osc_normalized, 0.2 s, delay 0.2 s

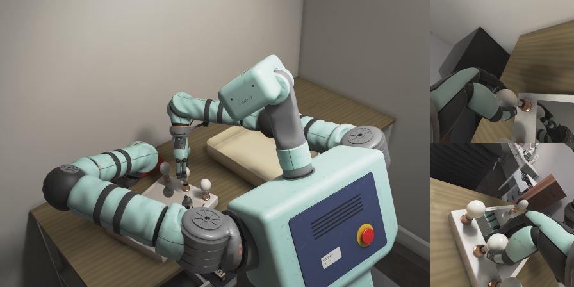R 615 20 106, 0 0 -100, -75 66 0, 29, tips 14 18 104, 18 59 106, 4 59 105. L 601 261 104, 0 0 -100, -40 -92 0, 29, tips 13 -18 104, 18 -60 105, 4 -60 105. Base. Camera -345 524 995, 68 -44 -59, -57 -82 -4

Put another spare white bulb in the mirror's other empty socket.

[-0.001, -0.002, -0.013, 0.000, 0.000, 0.000, 0.65, 0.000, 0.000, 0.000, 0.000, 0.000, 0.000, 0.000, 0.000, 0.000, 0.001, 0.004, -0.020, 0.000, 0.000, 0.000, 0.65, 0.000, 0.000, 0.000, 0.000, 0.000, 0.000, 0.000, 0.000, 0.000, 0.000, 0.000, 0.000]
